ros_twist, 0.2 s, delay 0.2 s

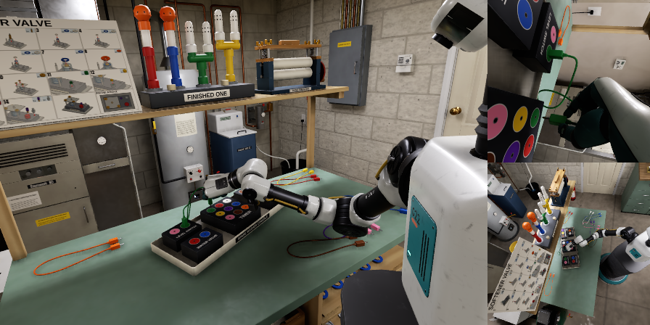R 576 -485 113, 50 -61 -61, 82 57 9, 1, tips 15 36 124, 16 61 125, 7 44 65, -10 43 58, -21 41 53. Base. Camera 229 357 547, 24 -92 -32, -97 -23 -6

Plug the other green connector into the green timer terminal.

twist: {linear: {x: 0.005, y: -0.010, z: -0.026}, angular: {x: -0.12, y: -0.18, z: -0.02}}
gripper: {position: 0.000}
thumb: {thumb_x: 0.000, thumb_y: 0.000, thumb_z: 0.000}
index: {index_x: 0.000, index_y: 0.000, index_z: 0.000}
middle: {middle_x: 0.000, middle_y: 0.000, middle_z: 0.000}
ring: {ring_x: 0.000, ring_y: 0.000, ring_z: 0.000}
little: {little_x: 0.000, little_y: 0.000, little_z: 0.000}
cmd_vel: {linear: {x: 0.000, y: 0.000}, angular: {z: 0.00}}
